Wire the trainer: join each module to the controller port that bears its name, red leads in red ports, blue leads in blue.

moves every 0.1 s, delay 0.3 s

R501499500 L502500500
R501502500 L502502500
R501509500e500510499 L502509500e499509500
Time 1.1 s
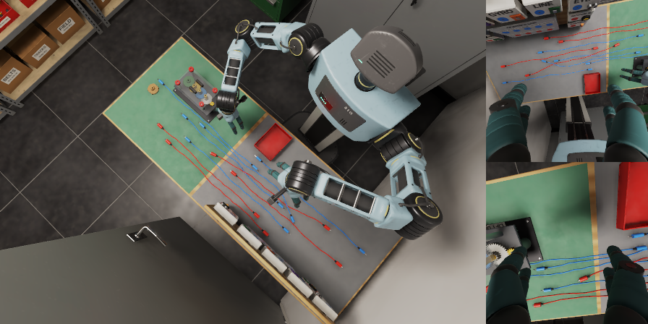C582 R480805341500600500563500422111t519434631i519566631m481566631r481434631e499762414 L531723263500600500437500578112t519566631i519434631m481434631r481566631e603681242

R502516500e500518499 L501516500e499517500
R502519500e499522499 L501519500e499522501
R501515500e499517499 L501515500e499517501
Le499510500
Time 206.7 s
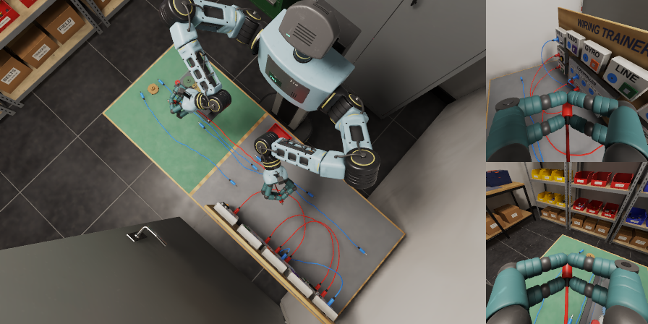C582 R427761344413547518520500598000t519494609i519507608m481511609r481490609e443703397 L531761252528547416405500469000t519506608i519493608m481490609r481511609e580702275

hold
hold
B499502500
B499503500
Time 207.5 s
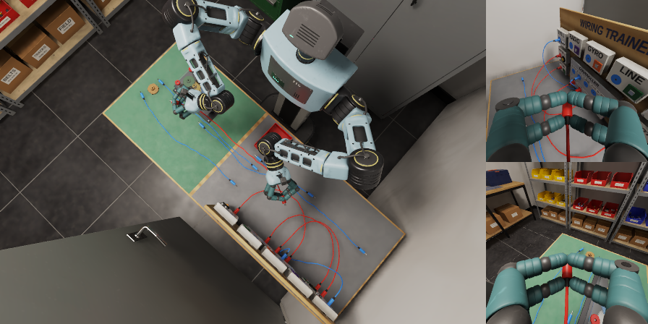C582 R429761344414547518520500598000t519494609i519507608m481511609r481490609e446703396 L533761252528547416405500469000t519506608i519493608m481490609r481511609e583702274

B495508500
B495509500
B495509500
B495509500
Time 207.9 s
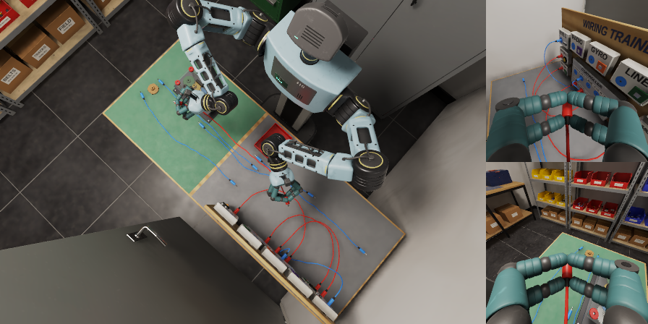C582 R433761343414547518520501598000t519494609i519507608m481511609r481490609e449703396 L536761251527547416405500469000t519506608i519493608m481490609r481511609e586702273

B495509500
B496509499
B496508500
B497506500
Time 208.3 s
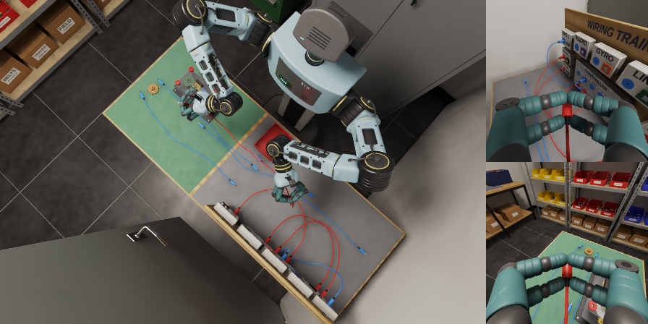C582 R437761342414547518520500598000t519494609i519507608m481511609r481490609e453703395 L541761250527547416405500469000t519506608i519493608m481490609r481511609e591702272

B497505500
B498504500
B498503500
hold
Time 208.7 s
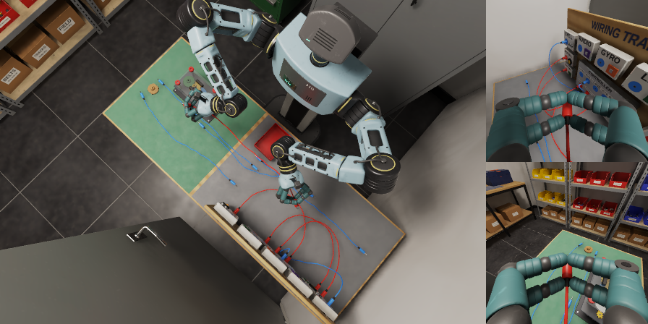C582 R441761341414547518520500598000t519494609i519507608m481511609r481490609e457703394 L544761249527547416405500469000t519506608i519493608m481490609r481511609e594702271

B499501500
B499502500
B499503500
B498504500
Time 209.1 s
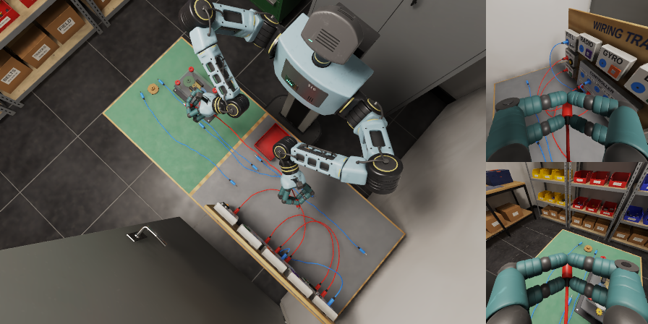C582 R442761341414547518520500598000t519494609i519507608m481511609r481490609e459703393 L546761248527547416405500469000t519506608i519493608m481490609r481511609e596702271

B497505500
B496507499
B496508499
B496508500
